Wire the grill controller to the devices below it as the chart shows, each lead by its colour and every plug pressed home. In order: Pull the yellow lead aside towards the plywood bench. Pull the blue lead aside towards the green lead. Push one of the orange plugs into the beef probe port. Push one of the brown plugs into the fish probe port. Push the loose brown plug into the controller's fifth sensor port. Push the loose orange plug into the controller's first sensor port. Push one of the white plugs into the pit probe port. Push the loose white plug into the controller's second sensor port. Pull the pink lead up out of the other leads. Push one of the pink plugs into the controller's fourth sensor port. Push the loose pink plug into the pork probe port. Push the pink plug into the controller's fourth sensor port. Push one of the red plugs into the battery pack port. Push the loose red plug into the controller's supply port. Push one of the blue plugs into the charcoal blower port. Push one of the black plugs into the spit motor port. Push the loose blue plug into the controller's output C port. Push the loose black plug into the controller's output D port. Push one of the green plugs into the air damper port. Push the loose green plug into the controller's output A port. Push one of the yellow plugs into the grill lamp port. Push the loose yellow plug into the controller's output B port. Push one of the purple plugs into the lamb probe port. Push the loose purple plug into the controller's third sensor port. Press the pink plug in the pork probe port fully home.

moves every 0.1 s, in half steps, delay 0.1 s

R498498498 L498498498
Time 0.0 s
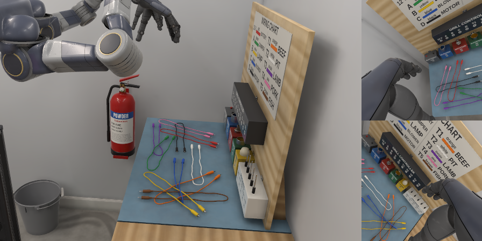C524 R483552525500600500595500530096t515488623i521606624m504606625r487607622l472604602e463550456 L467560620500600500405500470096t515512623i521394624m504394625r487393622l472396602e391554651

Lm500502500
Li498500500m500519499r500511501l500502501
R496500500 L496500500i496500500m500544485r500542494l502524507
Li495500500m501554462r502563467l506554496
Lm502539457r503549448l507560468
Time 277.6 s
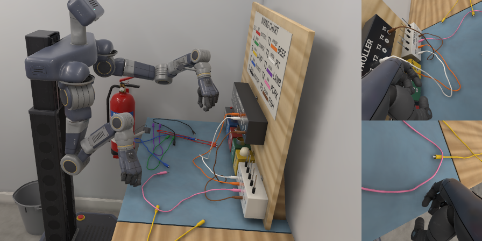C524 R462690522480597516557525422012t517528606i518566608m506544575r490540567l479539560e403687548 L533639591499600504464496593009t517471606i518436608m506457574r490460566l478461559e486625667

R548470478477500484500t500504498i500496498m500500497r500500497l500500498 L499482470498518474500
R573460471470496473500t500501500i500499500m500500499r500500499l500500499 L498476454500526462500
R591454468463494464500m500500501r500500501l500500501 L497472443498530454500
R599446471458492458500l500500501 L494466437499534448500
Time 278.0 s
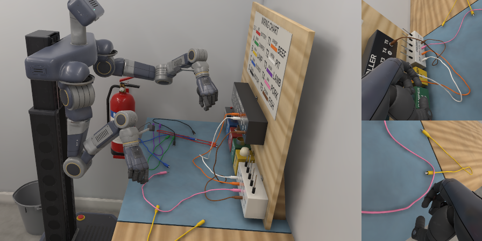C524 R473684517491600502559507420008t517531605i518563607m506544573r490540565l479539559e407687542 L534636584517599502475502597011t517472606i518435608m506457574r490460566l478461559e486625665

R603442475456490454500 L488464435497536443500
R602440485456486452500 L484462434497536442500e501502492
R597440495456482450500 L480462434495536443500
R590438506456476450500 L472460435495536443500
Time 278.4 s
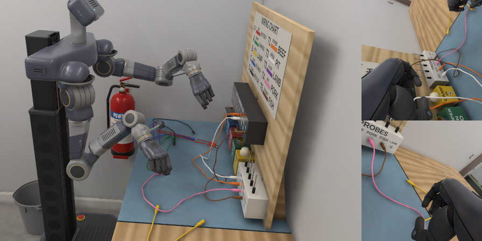C524 R496672510523593471560463429009t517529606i518564608m506544574r490540566l479539560e410687539 L534628570554583491504508600011t517472606i518435608m506457574r490460566l478461559e487625662

R585438518456472450500 L466462437493534443500
R576436529456468452500 L458462438491534441500
R567436540458464456500 L449464439491534443500e496520496
R557436552460460460500 L441464442489534443500e496518498
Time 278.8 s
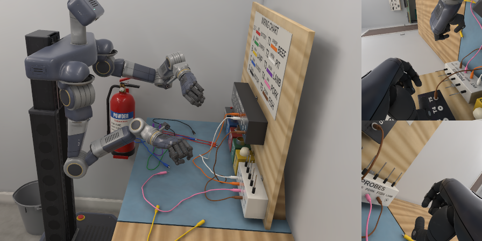C524 R517657513560565453551424460009t517529606i518564608m506544574r490540566l479539560e406687543 L528618554580552470533504594011t517472606i518435608m506457574r490460566l478461559e486628660

R551440559459456464500 L433466446487536443500
R542452564458452472500 L422468451483536444500
R534468565460448480500 L412472458481536448500
R525490559463446491500e514500479 L405476467478536452500
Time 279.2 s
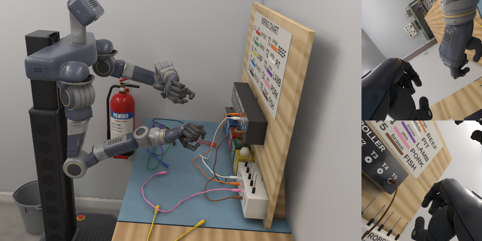C524 R530644525587533462536407501009t517529606i518564608m506544574r490540566l479539560e406687543 L513609541582512444557493582011t517472606i518435608m506457574r490460566l478461559e485633659

R517510552464446499500e517500465 L400480477476536454500
R510532543465444511500e522498456 L391484488474538455500
R503546534468442519500 L382488497471540461500
R494556524473444530500 L380492513467540467500
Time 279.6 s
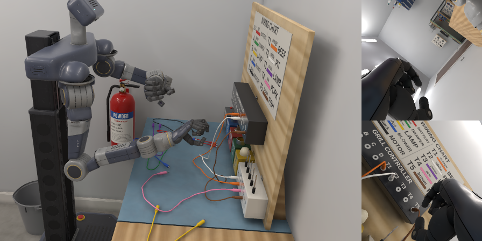C524 R535645538596525492526412539009t517529606i518564608m506544574r490540566l479539560e410687537 L490604535561474425573483566011t517472606i518435608m506457574r490460566l478461559e484634663

R485558515475446536500 L379498525466542473500
R477554512476448540500 L382500539466542481500
R472546516478450542500 L385500552463544487500
R470536521476450544500 L393498566460544494500e498510504
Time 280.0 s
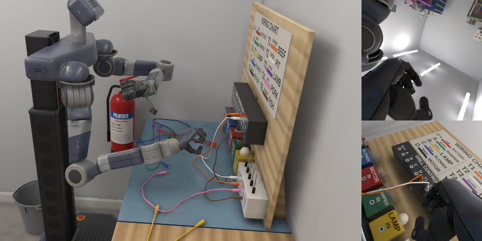C524 R532658543584550523525429565009t517529606i518564608m506544574r490540566l479539560e416683521 L463601540529444422587481546011t517472606i518435608m506457574r490460566l478461559e486620668

R470530525474452544500e559440401 L404496579459546504500e496520504
R465528527470454541500 L421492589459546514500e493536507
R463528527466456541500 L441486597458544522500e488550503
R462532525462458541500 L469480600457540532500e486554505
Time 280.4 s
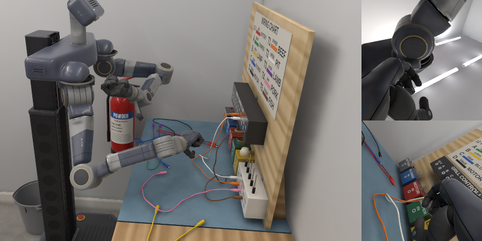C524 R524667549552579534518451585009t517529606i518564608m506544574r490540566l479539560e428672501 L442600557508422437598495519011t517472606i518435608m506457574r490460566l478461559e485625670

R462534519460462540500 L497478596458536538500e482558504
R463534509460468536500 L524478589460530544500e478562504
R466532499463474533500 L547480581461524549500e474562504
R472524493468482525500 L568486573463520553500e468566503
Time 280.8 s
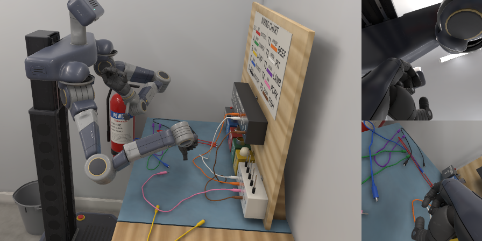C524 R515676551517597518501482598009t517529606i518564608m506544574r490540566l479539560e443657493 L441594579519410461596525490011t517472606i518435608m506457574r490460566l478461559e480638671

R481516492474488518500 L584494566465516557500e464564503
R488508495485492511500 L595504559466510559500e462562500
R494502499 L603514554468506559500e460560500
L606528548470504560500e440578498
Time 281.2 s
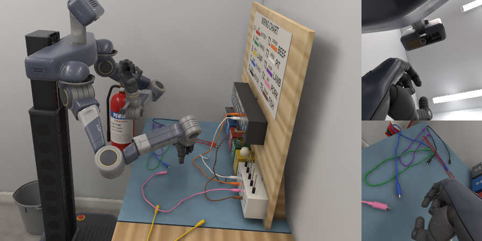C524 R510680549501600500492500600009t517529606i518564608m506544574r490540566l479539560e450650492 L461593594553417480576556469011t517472606i518435608m506457574r490460566l478461559e473651673

L604540544472502560500
L603552540474500562500
L599562535478500562500e427564487
R498500500 L592572529480500560500
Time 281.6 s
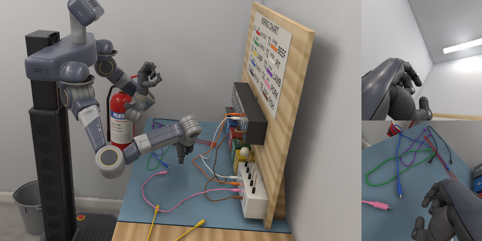C524 R510680549501600500492500600009t517529606i518564608m506544574r490540566l479539560e450650492 L485603605584446494545576454011t517472606i518435608m506457574r490460566l478461559e461666672

L586582526480500560500
L577592519482500563500e452534479
L567598514482500563500e458528480
L553598509484502561500e464524479
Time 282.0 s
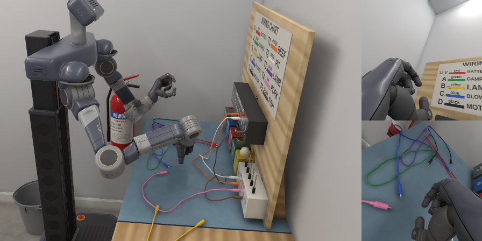C524 R510680549501600500492500600009t517529606i518564608m506544574r490540566l479539560e450650492 L505622610599489499509581443011t517472606i518435608m506457574r490460566l478461559e447676669

L542592504487504555500e468520481
L528576501488504545500e475514484
L514558499491502533500e485508489
L504534500496502520500
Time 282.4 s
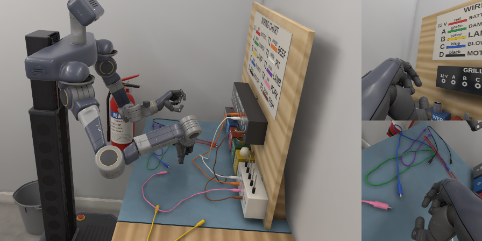C524 R510680549501600500492500600009t517529606i518564608m506544574r490540566l479539560e450650492 L514643611596528496476572435011t517472606i518435608m506457574r490460566l478461559e440680665

L500512500
hold
hold
hold
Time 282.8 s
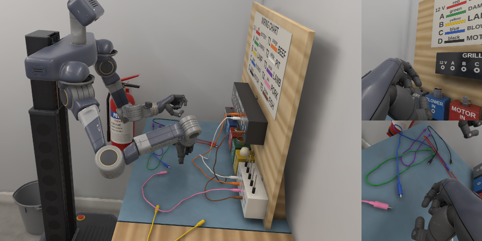C524 R510680549501600500492500600009t517529606i518564608m506544574r490540566l479539560e450650492 L515648611593537495470569434011t517472606i518435608m506457574r490460566l478461559e439681664

hold
L500498504
R498498504
hold
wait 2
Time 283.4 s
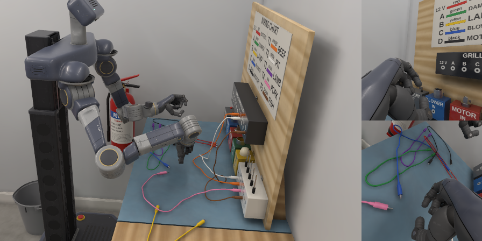C524 R510680549501600500492500600009t517529606i518564608m506544574r490540566l479539560e450650492 L515648611593537495470569434011t517472606i518435608m506457574r490460566l478461559e439681664

R482506498
R462516496
R444528493500502502500
R438538492
